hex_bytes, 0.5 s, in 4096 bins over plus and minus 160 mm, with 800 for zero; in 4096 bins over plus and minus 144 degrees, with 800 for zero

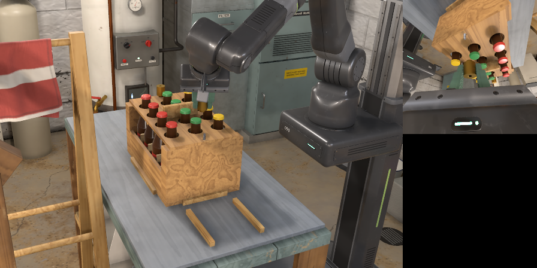R 17 467 1122, -2 85 53, -100 0 -3, 24. Base. Camera 741, 1 44 90, 100 -3 0

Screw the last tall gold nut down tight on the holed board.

9917BC93D7E58037CFFFB800800800
